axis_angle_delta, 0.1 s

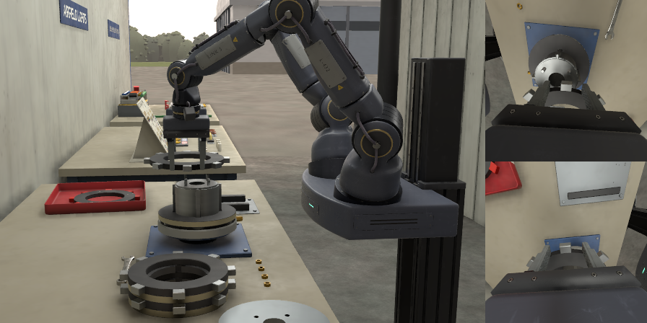R 490 -152 1026, 0 9 -100, -100 1 1, 62. L 492 53 1025, -1 -9 -100, 100 0 0, 63. Base. Camera 498 1466 1289, -10 -98 -18, -99 10 0

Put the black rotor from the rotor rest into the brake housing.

right position: 0.0 0.9 0.2; rotation: 0.99 0.01 0.11 2.1; gripper: 6.2
left position: 0.0 -1.3 0.3; rotation: -0.98 -0.18 0.02 2.0; gripper: 6.2
base: -1.0 4.4 -0.1
